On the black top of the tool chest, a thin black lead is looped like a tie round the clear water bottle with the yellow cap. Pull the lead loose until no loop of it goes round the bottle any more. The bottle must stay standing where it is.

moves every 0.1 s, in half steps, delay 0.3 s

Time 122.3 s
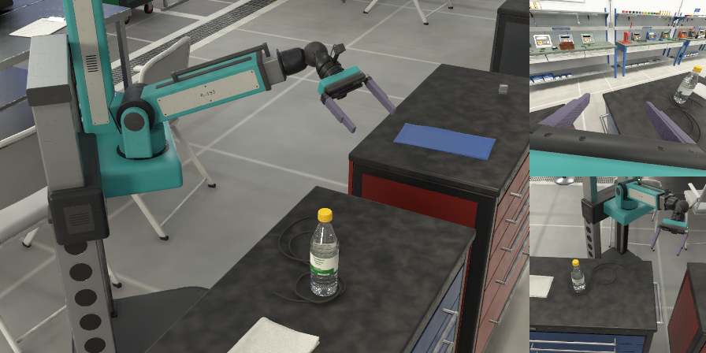C530 R570716696552542426416512447128e509693748

hold
R496504487506504497500
R489510466511510491496
R478516436520518486500
R470524414528526480487
R461530400537534474500
R453534394541538470489
R450534397542542466500
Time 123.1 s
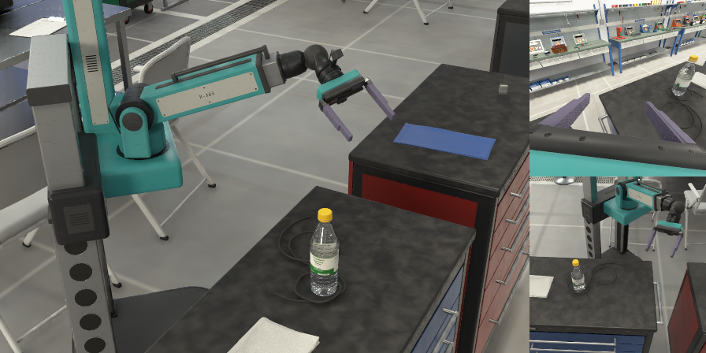C530 R566719684548547426412527461115e509693738

R449534404544542464487
R450532414544542464500
R450530420541544464486
R452530427541544464500
R453530431541544464486
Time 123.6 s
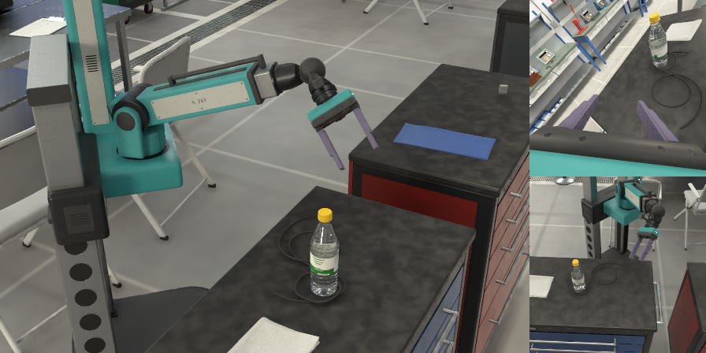C530 R552729656537564433423562516081e504691713

R453528437539544463500
R456526442538544464488
R457524446539546466500
R457524449539546466489
R457524452539546466500
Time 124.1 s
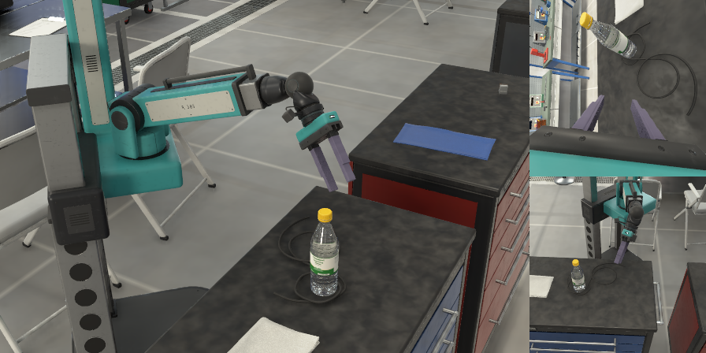C530 R540736639536575445462566565051e496691692

R459524454539546466494
R460526455539546466500
R460530455541546467500
R460536458541546470500
R460544458542548471500
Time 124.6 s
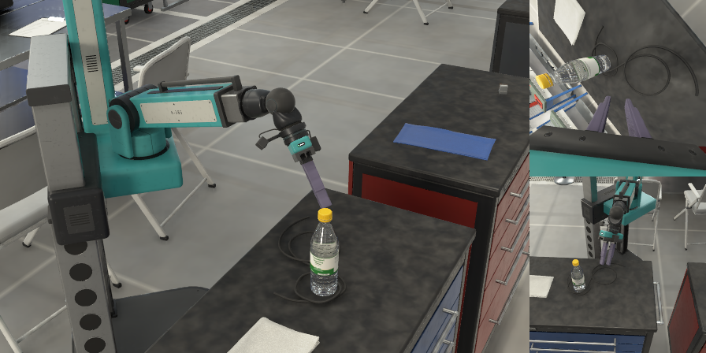C530 R531742627539581457508544590034e485692673

R463560461538542479500
R467576465534532489500
R476574476524520496500
R486560489514510503500
R493538499
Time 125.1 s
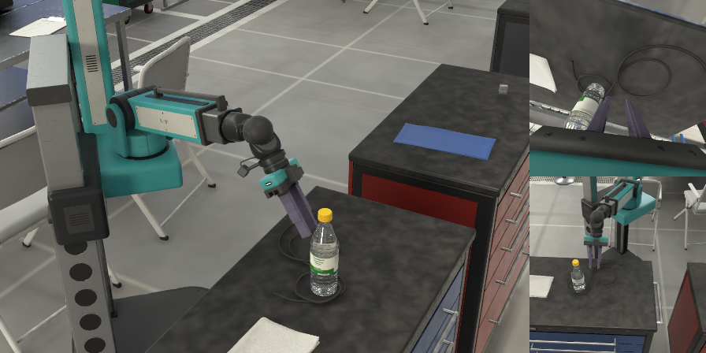C530 R520759616543586472551503586034e475702656

hold
R500504500
hold
hold
hold
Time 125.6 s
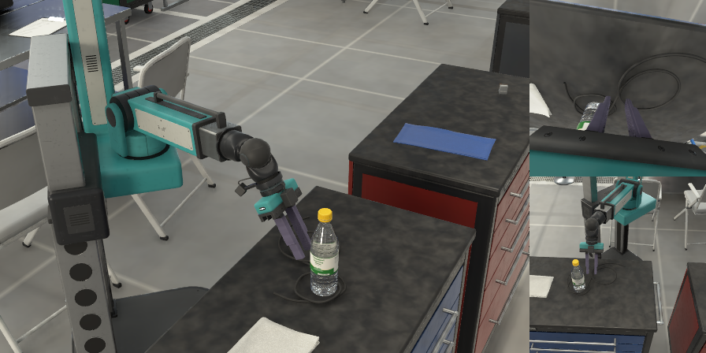C530 R519765615541588475553500585034e475708652

R499504501
R499508501501498501500
R499510501
R499510499
R499512501
R500512500
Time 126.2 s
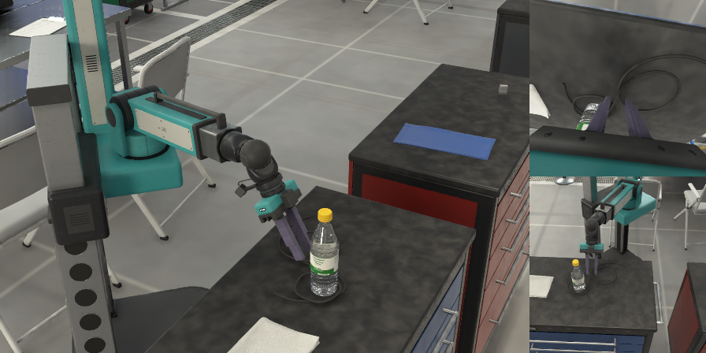C530 R519767615541588475552500586034e475708652

R500512500
R500510500
R500510500
R500510500
R500510500
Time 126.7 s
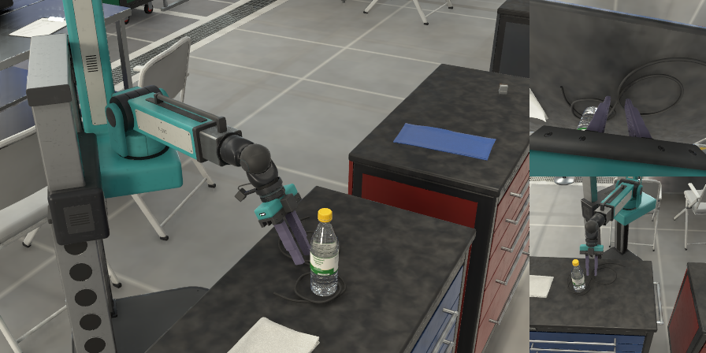C530 R518770615541588475552500586034e475711652

R500510500
R500512500
R500512500
R500500500
hold
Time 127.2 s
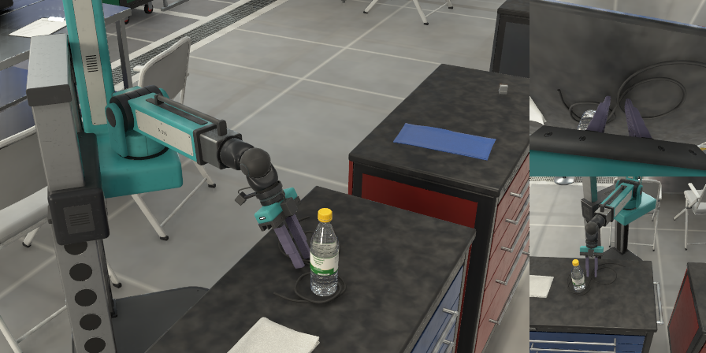C530 R518772615541588475552500586034e475713652

hold
hold
hold
hold
R501500501500500500466
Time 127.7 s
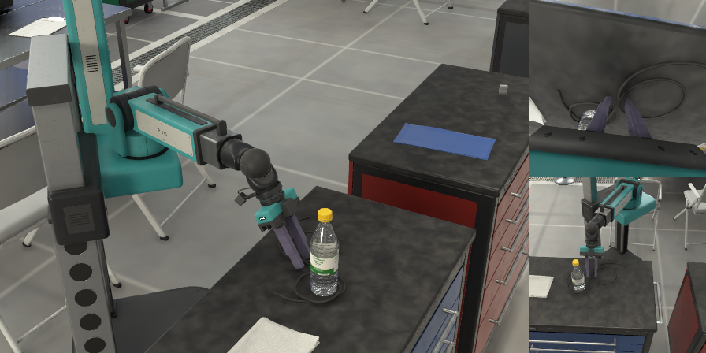C530 R518772615541588475552500586034e475713652

hold
hold
R500500500
hold
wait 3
R500480500
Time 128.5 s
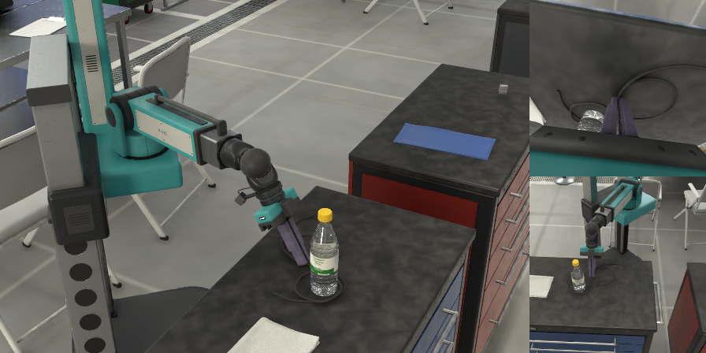C530 R518772615541588475552500585005e475713652

R501458501
R503432503499500499500
R504416504
R504402504497500497500
R506396506499500496500
R504392507499500496500
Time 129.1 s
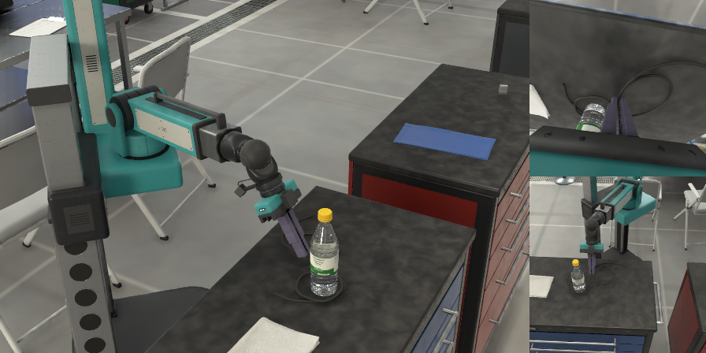C530 R519762616541588475552500585005e475703653

R506392506497500494500
R506392506
R506392506499500496500
R504392504497500494500
R504392504
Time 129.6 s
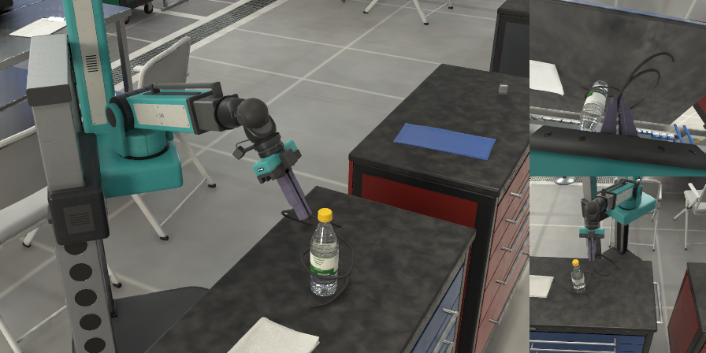C530 R520731617544586473552500585005e475680654

R504392501496500496500
R504392501
R504392501497500494500
R504392501
R503392500497500494500
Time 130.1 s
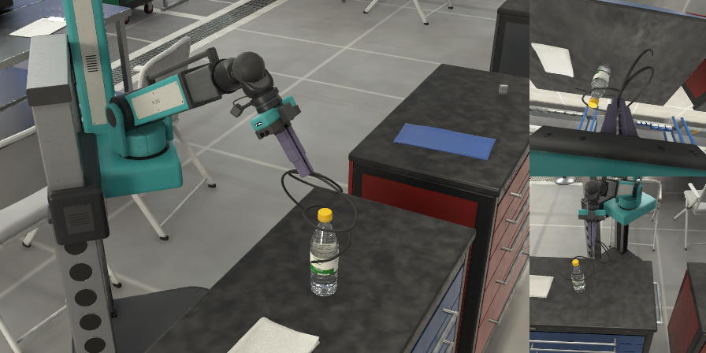C530 R521705618547584471552500585005e474657655

R503392500
R501402501499500496500
R501416501497500497500
R503436500497500497500
R503454500
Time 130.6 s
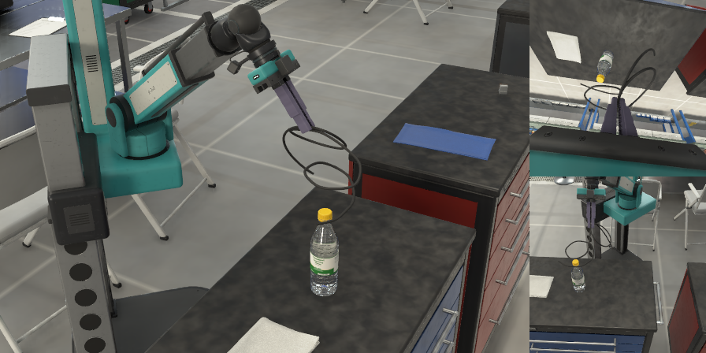C530 R521677618549582470552500585005e474633655

R501476499
hold
R500500500499500499500
hold
hold
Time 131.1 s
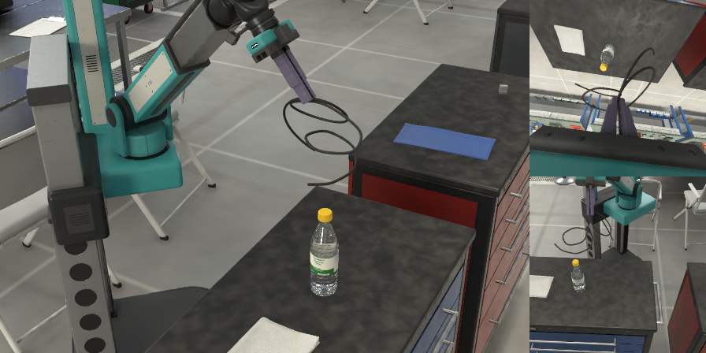C530 R521664618551580469552500585005e474624655

hold
hold
hold
hold
hold
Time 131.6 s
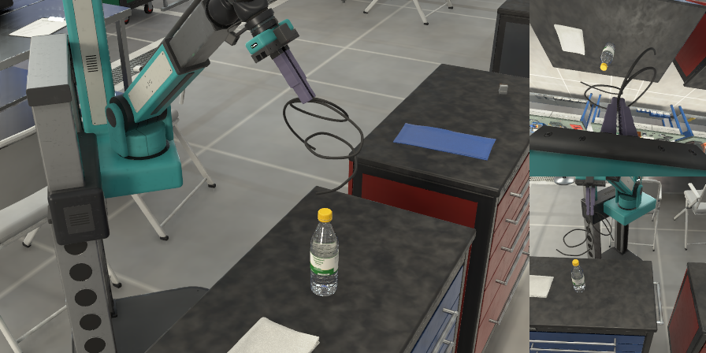C530 R521665618551580468552500585005e474625655

hold
hold
hold
hold
hold
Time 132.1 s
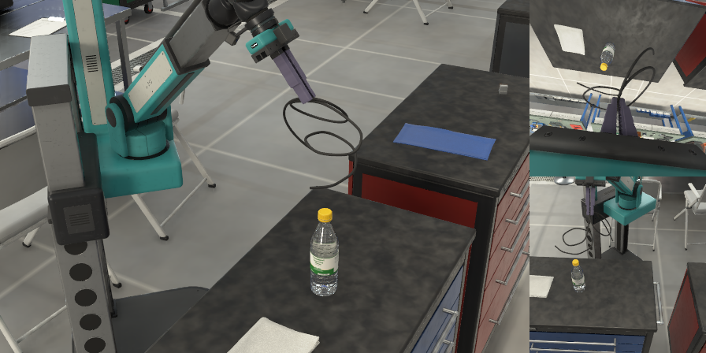C530 R521665618551580468552500585005e474625655

hold
hold
hold
hold
hold
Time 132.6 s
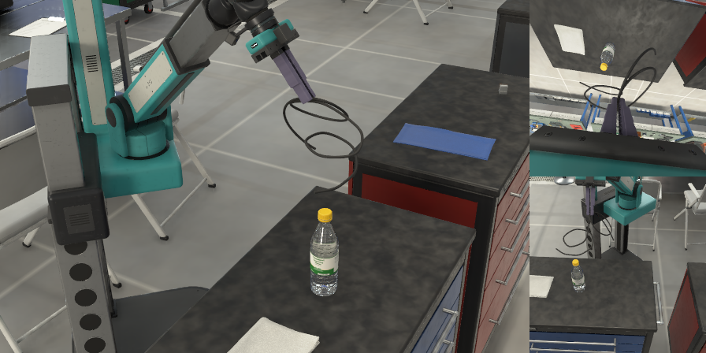C530 R521665618551580468552500585005e474625655

hold
hold
R504500501
R517500508500494500500
R535500515500486500500
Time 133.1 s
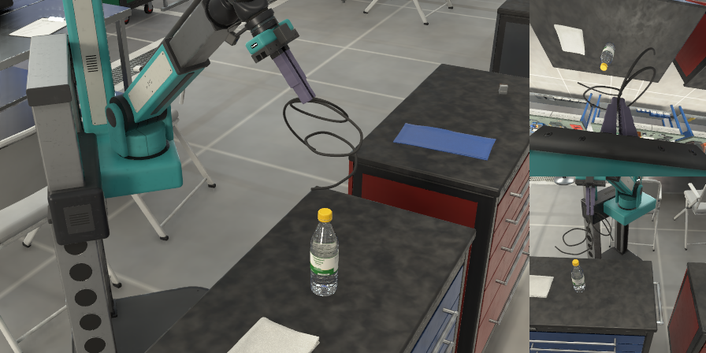C530 R521665618551580468552500585005e474625655

R555500524500478500500
R571500531501472499500
R584502538500466497500
R591506542500462497500
R594514542499460499500
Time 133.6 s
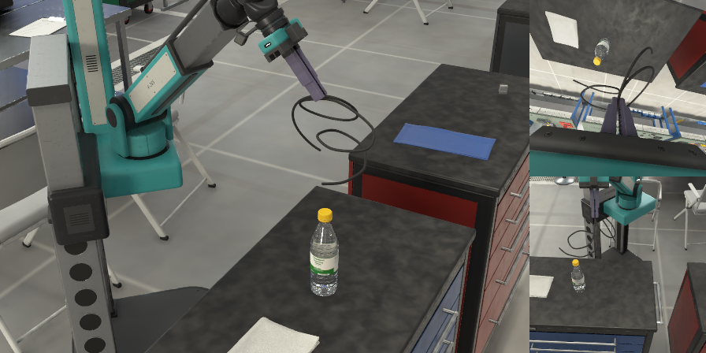C530 R532665623555580476540500592005e481624654

R589526541500462500500
R578550535501470499500
R565570531501480499500
R544590521501490501500
R527602513500496503500
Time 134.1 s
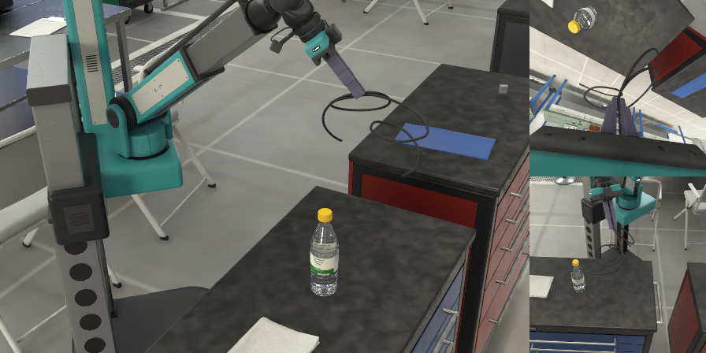C530 R557673634560580496506500600005e499629651

R510608504499498504500
R501610501499500504500
R500610500
R500610500501500504500
R500608500501500504500
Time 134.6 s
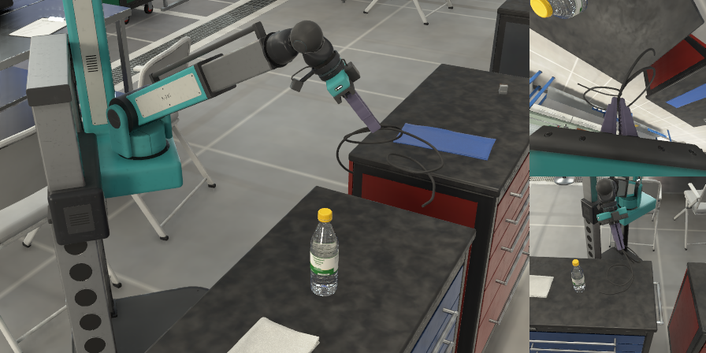C530 R562701637558582498503500600005e505652653

R500608500500500506500
R499610501
R497610500500500503500
R499610499500500503500
R499610499499502504500
